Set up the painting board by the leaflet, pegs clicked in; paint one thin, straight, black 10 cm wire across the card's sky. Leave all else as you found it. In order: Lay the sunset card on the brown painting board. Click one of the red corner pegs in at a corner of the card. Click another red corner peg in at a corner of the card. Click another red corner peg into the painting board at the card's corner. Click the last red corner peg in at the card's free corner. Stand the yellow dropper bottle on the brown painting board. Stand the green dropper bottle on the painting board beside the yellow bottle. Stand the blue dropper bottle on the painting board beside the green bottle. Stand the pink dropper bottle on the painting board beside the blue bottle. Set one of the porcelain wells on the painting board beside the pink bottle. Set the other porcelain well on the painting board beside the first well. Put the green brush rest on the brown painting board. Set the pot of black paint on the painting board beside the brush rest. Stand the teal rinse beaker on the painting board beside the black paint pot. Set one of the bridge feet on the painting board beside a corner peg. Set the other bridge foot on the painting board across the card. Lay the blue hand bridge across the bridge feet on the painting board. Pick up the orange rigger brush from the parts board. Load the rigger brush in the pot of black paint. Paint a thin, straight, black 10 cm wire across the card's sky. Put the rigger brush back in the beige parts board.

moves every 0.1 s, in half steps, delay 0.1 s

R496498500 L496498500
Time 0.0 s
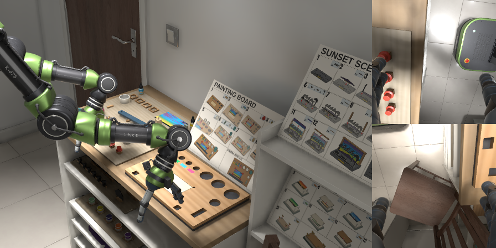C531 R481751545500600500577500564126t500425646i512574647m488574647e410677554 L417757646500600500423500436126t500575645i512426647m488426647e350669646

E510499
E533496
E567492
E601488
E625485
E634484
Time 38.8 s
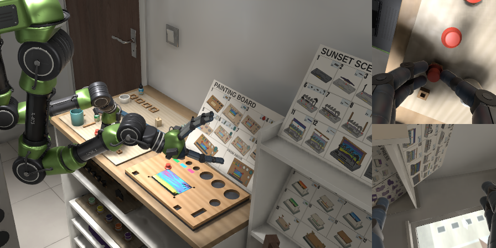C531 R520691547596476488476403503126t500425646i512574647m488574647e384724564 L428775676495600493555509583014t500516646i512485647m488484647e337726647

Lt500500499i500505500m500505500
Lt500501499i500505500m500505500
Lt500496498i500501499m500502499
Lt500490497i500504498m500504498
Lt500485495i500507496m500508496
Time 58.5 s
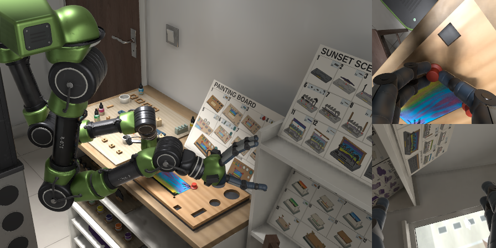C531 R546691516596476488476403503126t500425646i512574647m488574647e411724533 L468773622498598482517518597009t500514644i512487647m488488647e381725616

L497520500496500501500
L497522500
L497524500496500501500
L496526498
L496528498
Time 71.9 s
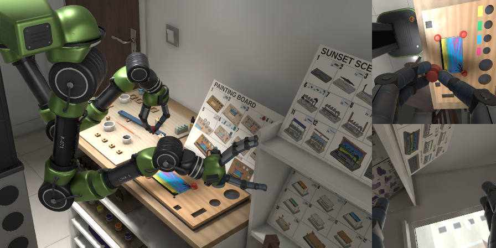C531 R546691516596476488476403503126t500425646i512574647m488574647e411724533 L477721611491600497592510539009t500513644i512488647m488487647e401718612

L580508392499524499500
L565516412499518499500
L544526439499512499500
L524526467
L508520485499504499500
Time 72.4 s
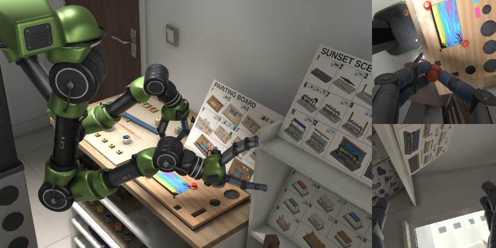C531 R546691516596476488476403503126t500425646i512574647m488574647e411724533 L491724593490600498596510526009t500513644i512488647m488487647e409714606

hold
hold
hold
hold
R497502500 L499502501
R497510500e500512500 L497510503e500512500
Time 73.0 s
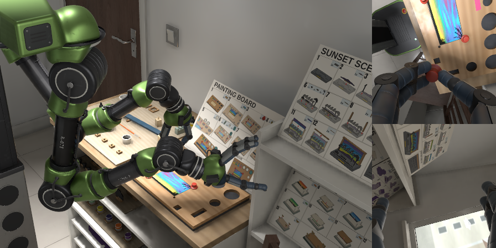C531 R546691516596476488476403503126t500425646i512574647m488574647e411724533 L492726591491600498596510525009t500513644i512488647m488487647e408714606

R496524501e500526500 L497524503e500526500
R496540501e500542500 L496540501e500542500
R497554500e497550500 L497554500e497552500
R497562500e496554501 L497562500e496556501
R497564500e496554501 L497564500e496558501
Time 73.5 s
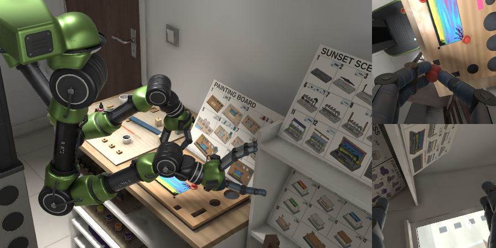C531 R546698516596476488476403503126t500425646i512574647m488574647e410731533 L492733592491600498596510525009t500513644i512488647m488487647e408722606

R497560500e497556500 L497560500e497558500
R496556501e500556500 L497558500e500556500
R497552500e503558500 L497552500e501556499
R497552500e503558500 L497552500e501556499
R497552500e503558500 L497552500e501556499
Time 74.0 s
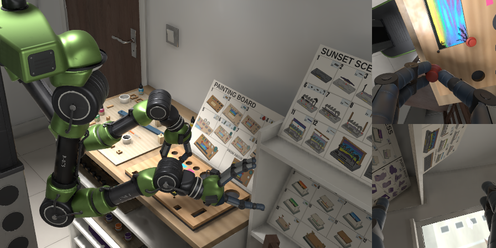C531 R546710516596476488476403503126t500425646i512574647m488574647e410742534 L492745592491600498596510525009t500513644i512488647m488487647e408733606

R497554500e500558500 L497556500e500558500
R496554501e500558500 L497556500e500558500
R496556501e500558500 L497558500e500558500
R497556500e500558500 L497556500e500558500
R497554500e500558500 L499556501e500556500
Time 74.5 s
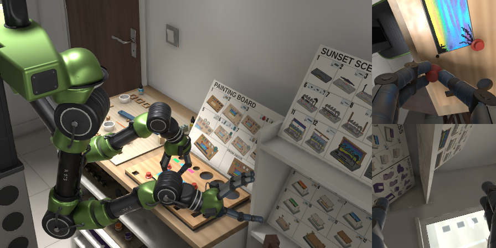C531 R546721516596476488476403503126t500425646i512574647m488574647e410753534 L492756592491600498596510525009t500513644i512488647m488487647e408745606

R497548500e504558499 L499550501e503554500
R497538500e507556499 L499538501e507550499
Re507540499 L497522500
R497510500
hold
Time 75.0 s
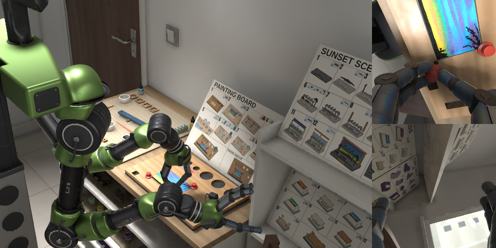C531 R546729516596476488476403503126t500425646i512574647m488574647e411763533 L492765592491600498596510525009t500513644i512488647m488487647e409753606

hold
L497512500499500501500
L500522500498500504500
L500528500498500507500
L500526500498500507500
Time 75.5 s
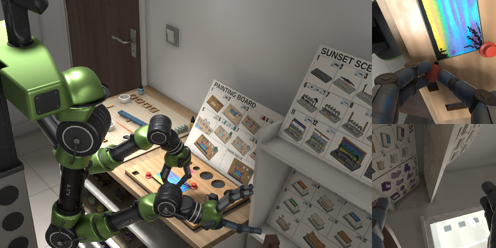C531 R546730516596476488476403503126t500425646i512574647m488574647e411763533 L492767592490599497596511525009t500513644i512488647m488487647e409753606

L500520500
L497514500
L497510500
L497508500
L497506500
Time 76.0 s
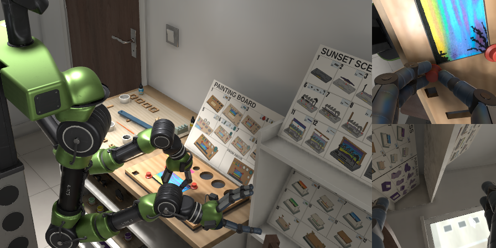C531 R546730516596476488476403503126t500425646i512574647m488574647e411763533 L492770592487599497596514525009t500513644i512488647m488487647e408754606

L497506500
L497508500
L497508500
L497508500
hold
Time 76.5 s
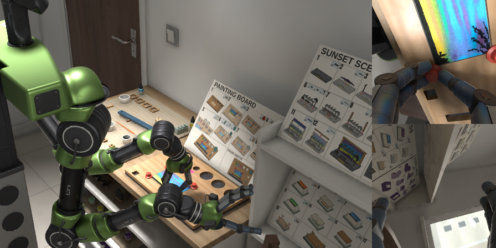C531 R546730516596476488476403503126t500425646i512574647m488574647e411763533 L492772592487599497596513525009t500513644i512488647m488487647e408754606

hold
hold
L497506500499500501500
L499512499500500503500
L499516499498500504500
L499518499
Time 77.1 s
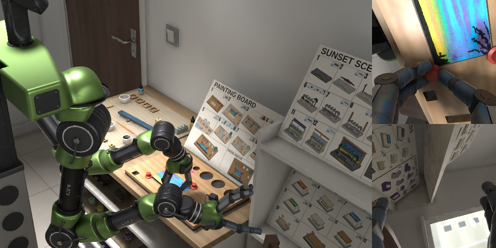C531 R546730516596476488476403503126t500425646i512574647m488574647e411763533 L492773592486599497596514525009t500513644i512488647m488487647e408754606

L497520500498500504500
L499524499
L499526499498500504500
L496524498
hold
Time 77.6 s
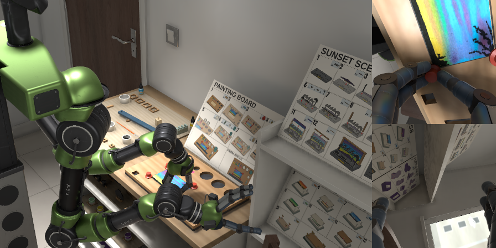C531 R546730516596476488476403503126t500425646i512574647m488574647e411763533 L493774592484599496596516524008t500511643i512486647m488486647e409753607

L494520500
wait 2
L493510498501500499500
L492500500503500494500t500492497
L492498500t500497499i500508497m500507497
Lt500505501i500499498m500499498
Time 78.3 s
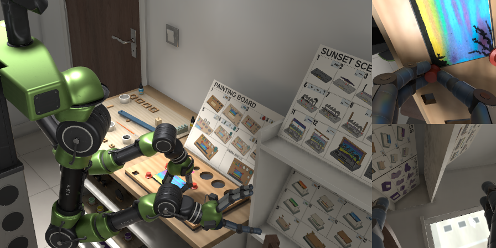C531 R546730516596476488476403503126t500425646i512574647m488574647e411763533 L493774592486599497596514524008t500512643i512487647m488486647e408754606

Lt500511502i500492499m500493499
L494500500t500511502i500491500m500491500
Lt500511502
Lt500509502m500497501
Lt500509502m500499500
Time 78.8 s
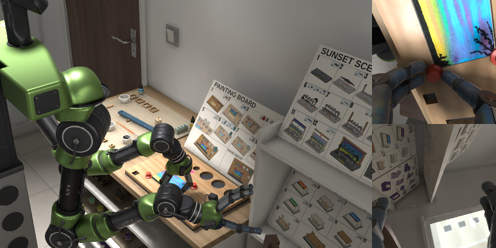C531 R546730516596476488476403503126t500425646i512574647m488574647e411763533 L492774592487599497596514524025t500520644i512478647m488478647e407754606

L500500500t500513502i500496500m500496500
L499478501500498500500t500514502i500496500
L498452504500496500500t500513502
L496418523499488499500
L494396547500478497500t500497500
L493398580500466497500t500494499
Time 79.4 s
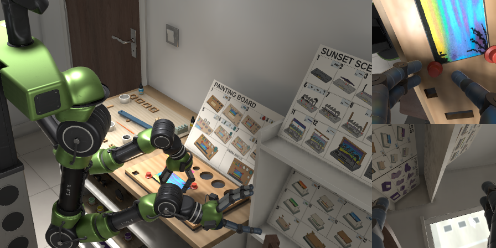C531 R546730516596476488476403503126t500425646i512574647m488574647e411763533 L492766593487599496595513528043t500534647i512475647m488474647e411752606

L494412610501458499500t500493499
L494436631501452499500
L498454644501450499500
L501472647501448499500
L505482652501448499500
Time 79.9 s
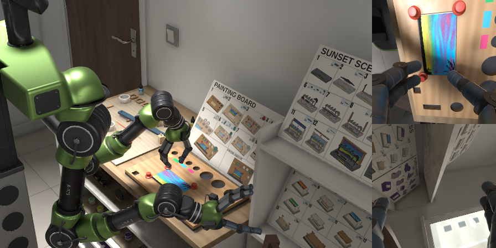C531 R546730516596476488476403503126t500425646i512574647m488574647e411763533 L492752616491599493583512554036t500527646i512474647m488474647e417749615

L508490652504448499500
L512496653504450499500
L516498652504450499500
L519498652503452497500
L521500651503452497500
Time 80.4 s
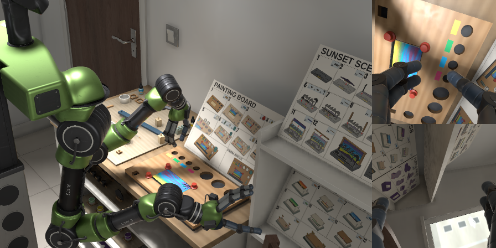C531 R546730516596476488476403503126t500425646i512574647m488574647e411763533 L495750646494599492559510580036t500527646i512474647m488474647e421745627

L524498651504454499500
L526498648504456499500
L529498648504456499500
L532500648504458499500
L532500648504458499500
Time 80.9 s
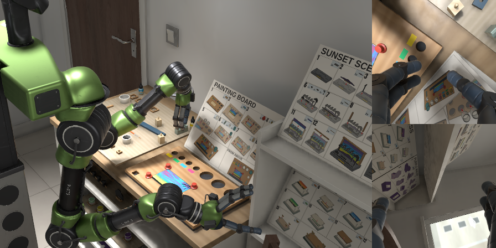C531 R546730516596476488476403503126t500425646i512574647m488574647e411763534 L501750675497600492532509594036t500527646i512474647m488474647e428736640

L535504648506460497500
L536512644506462497500
L537528636506466497500
L533544620504468499500
L524554587503476497500
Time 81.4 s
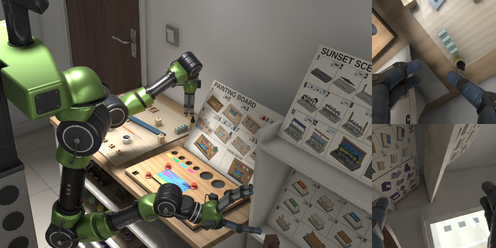C531 R546730516596476488476403503126t500425646i512574647m488574647e410763534 L508753704499600494506506600036t500527646i512474647m488474647e435720654

L515554554503482497500
L506540524
hold
hold
hold
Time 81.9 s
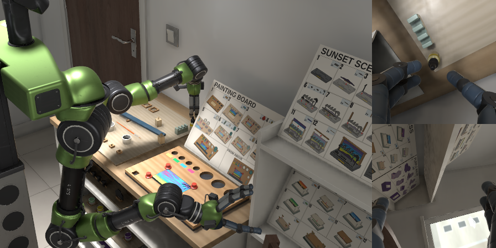C531 R546730516596476488476403503126t500425646i512574647m488574647e410763534 L511761714500600495496505600036t500527646i512474647m488474647e436715657

hold
L497520497
L496540493
L495562494
L496566496t500496500i500505500m500504500
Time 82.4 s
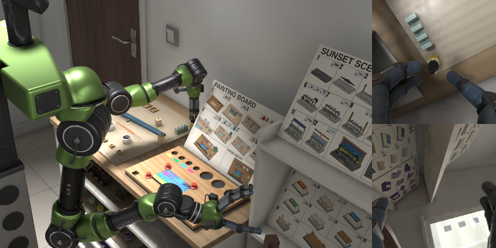C531 R546730516596476488476403503126t500425646i512574647m488574647e410763534 L511766713501600495496505600036t500527646i512474647m488474647e436717656

L496556498t500495500m500505500
L499540499500500500500t500495500i500505500m500505500
L499522499t500495500i500506500m500505500
Lt500495500i500505500m500505500
Lt500495500i500506500m500505500
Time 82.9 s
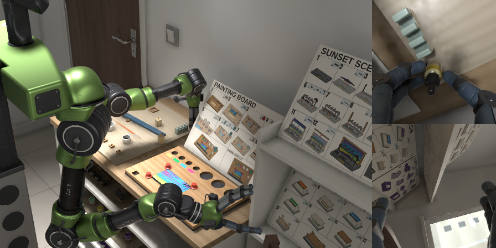C531 R546730516596476488476403503126t500425646i512574647m488574647e410763534 L511775713500600495496505600022t500520646i512482647m488481647e436717656

Lt500495500i500506500m500505500
Lt500500499i500501500m500505500
Lt500498499i500502499m500501499
Lt500494498i500505498m500503499
Lt500489497i500508497m500505498
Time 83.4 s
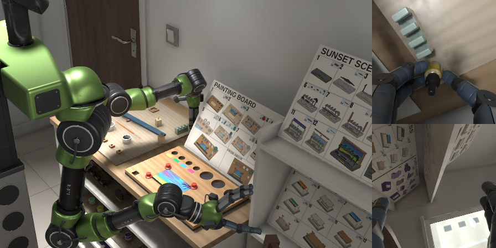C531 R546730516596476488476403503126t500425646i512574647m488574647e410763534 L511775713500600495496505600018t500519646i512484647m488484647e436717656

Lt500491497
hold
Lm500506498
hold
L496498501
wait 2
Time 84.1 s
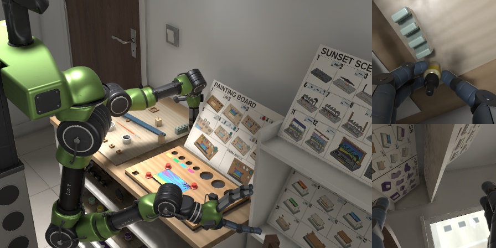C531 R546730516596476488476403503126t500425646i512574647m488574647e410763534 L511775713500600495496505600016t500517645i512484647m488484647e435717656

L496476498
L496452496
L489426483500502500500
L477414464500506500500
L460422436500510500500
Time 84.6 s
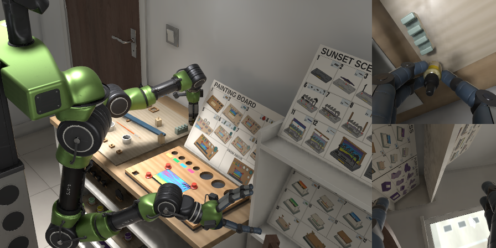C531 R546730516596476488476403503126t500425646i512574647m488574647e410763534 L510766711500600495497505600016t500517645i512484647m488484647e434720655

L446436411500512500500t500492497i500508497m500507497
L437458389499514501500t500491497i500509497m500508497
L435472378499516501500t500490496i500510496
L436486371499520501500
L440496369499522501500
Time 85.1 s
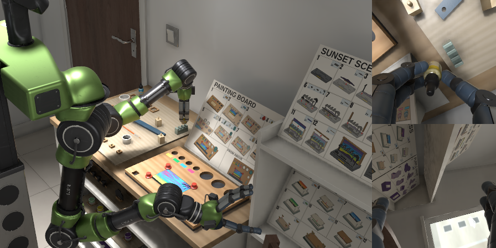C531 R546730516596476488476403503126t500425646i512574647m488574647e410763534 L499757691501600495506505600016t500517645i512484647m488484646e426737644

L449508367500524503500
L460520367500524503500
L476538378499524501500
L489554395499522501500
L498560428499518501500
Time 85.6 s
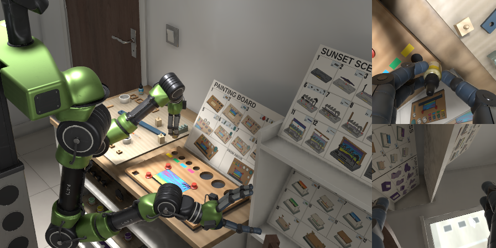C531 R546730516596476488476403503126t500425646i512574647m488574647e411763533 L492761666499600496522504597016t500517645i512484647m488484646e416748631

L500556459
L498540483
hold
hold
hold
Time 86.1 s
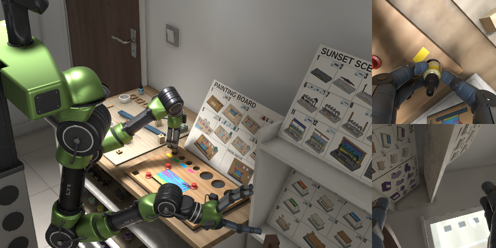C531 R546730516596476488476403503126t500425646i512574647m488574647e411763533 L492769661498600495527505596016t500517645i512484647m488484646e413751628

hold
L499502499497500500500
L499504499496500498500
L499506499
L499506499
L499506499
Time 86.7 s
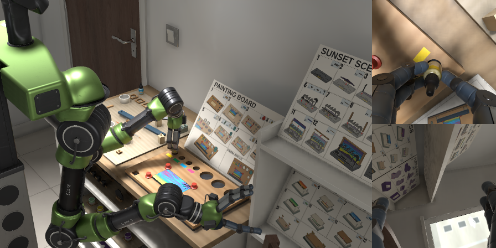C531 R546730516596476488476403503126t500425646i512574647m488574647e411763533 L492770661499600494527507596016t500517645i512484647m488484646e412751629

L499506499
L497508500
L497508500
L497510500
L497512500
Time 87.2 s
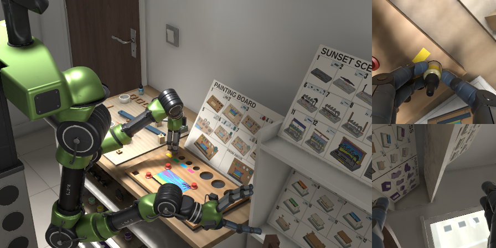C531 R546730516596476488476403503126t500425646i512574647m488574647e411763533 L492772661499600494527507596016t500517645i512484647m488484646e412751628

L497514500
L497514500
hold
hold
hold
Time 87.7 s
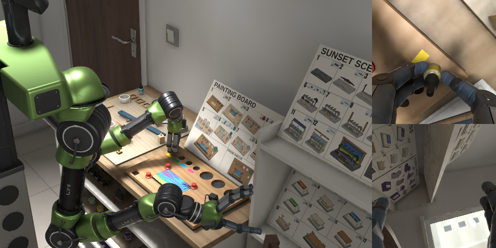C531 R546730516596476488476403503126t500425646i512574647m488574647e411763533 L492774661499600494527506596017t500518645i512484647m488484647e411752628

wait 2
Lt500495499i500505499m500504499
Lt500500501i500501500m500501500
Lt500502500i500499500m500498500
Lt500503500i500497500m500497500
Lt500504500i500496500m500496500
Lt500509500i500491500m500492500
Lt500510500
Lt500511501
Lt500508501i500498500
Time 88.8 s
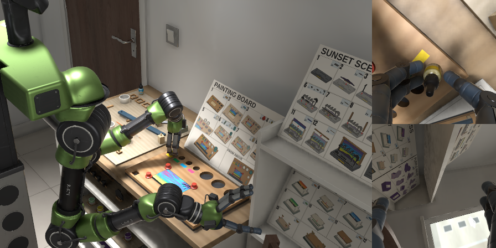C531 R546730516596476488476403503126t500425646i512574647m488574647e411763533 L492774661499600494527506596033t500525645i512475647m488476647e411752628

Lt500507501
L499488501
L499466501
L489442505t500502501
L470422512t500496500
